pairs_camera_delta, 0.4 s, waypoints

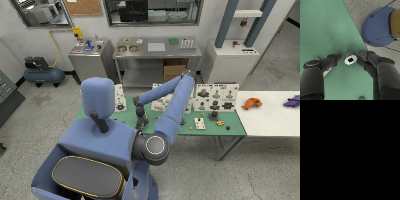R -74 266 1388, 4 66 75, -59 62 -52, 46, tips 0 -35 176, 15 34 178, -15 33 178. Base. Camera 2012, -3 -67 -74

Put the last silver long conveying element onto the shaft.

position x=+0 y=+0 z=+0 grip=-15 thumb thumb_x=+0 thumb_y=+7 thumb_z=+0 index index_x=+0 index_y=-9 index_z=+0 middle middle_x=+0 middle_y=-8 middle_z=+0 | base forward=+0 left=+0 turn_left=+0.0
